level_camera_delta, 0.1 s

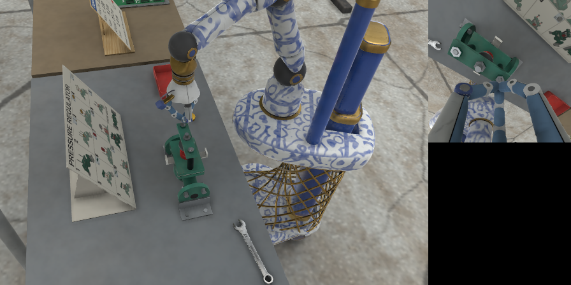R -37 819 800, 1 100 0, -37 0 93, 0, tips 0 -9 141, 6 3 140, -6 3 140. Base. Camera 1063, 5 76 65, 100 -7 0

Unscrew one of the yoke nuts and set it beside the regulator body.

R500500501500511501524t500489506i511508507m489507507 B500500500
